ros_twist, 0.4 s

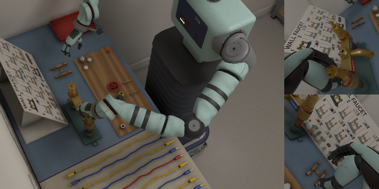R 475 -252 146, 1 1 -100, 98 19 1, 45, tips 12 10 104, 21 68 105, 5 68 105. L 561 83 173, 0 1 -100, -57 82 1, 24, tips 14 -21 104, 20 -57 105, 5 -58 105. Base. Camera 813 695 1458, -32 -40 -86, -86 50 9

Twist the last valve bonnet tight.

right_twist: {linear: {x: 0.000, y: 0.000, z: 0.000}, angular: {x: 0.00, y: 0.00, z: 0.00}}
right_gripper: {position: 0.045}
right_thumb: {thumb_x: 0.000, thumb_y: 0.000, thumb_z: 0.000}
right_index: {index_x: 0.000, index_y: 0.000, index_z: 0.000}
right_middle: {middle_x: 0.000, middle_y: 0.000, middle_z: 0.000}
left_twist: {linear: {x: 0.002, y: -0.001, z: 0.000}, angular: {x: 0.00, y: 0.01, z: -1.83}}
left_gripper: {position: 0.025}
left_thumb: {thumb_x: 0.002, thumb_y: 0.054, thumb_z: 0.017}
left_index: {index_x: 0.003, index_y: -0.028, index_z: 0.008}
left_middle: {middle_x: -0.002, middle_y: -0.027, middle_z: 0.010}
cmd_vel: {linear: {x: 0.000, y: 0.000}, angular: {z: 0.000}}
